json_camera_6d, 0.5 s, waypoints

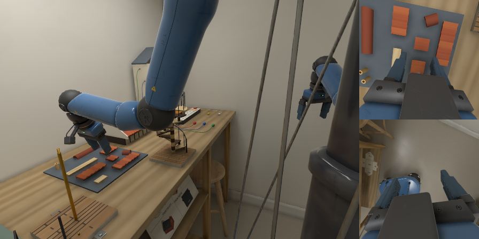R 587 -15 881, 8 88 46, 99 -10 2, 94. L -307 111 777, 18 76 62, 89 15 -43, 56. Base. Camera 1235, -4 -95 -31
{"right": {"position": [0.587, -0.015, 0.881], "rotation": [-0.065, -0.456, 0.887, 0.995, -0.101, 0.020], "gripper": 0.094}, "left": {"position": [-0.307, 0.111, 0.777], "rotation": [0.420, -0.630, 0.653, 0.890, 0.146, -0.432], "gripper": 0.056}, "base": [0.000, 0.000, 0.000]}

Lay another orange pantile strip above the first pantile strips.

{"right": {"position": [0.587, -0.015, 0.881], "rotation": [-0.065, -0.456, 0.888, 0.995, -0.102, 0.020], "gripper": 0.094}, "left": {"position": [-0.316, 0.131, 0.757], "rotation": [0.408, -0.624, 0.667, 0.889, 0.106, -0.445], "gripper": 0.056}, "base": [0.000, 0.000, 0.000]}
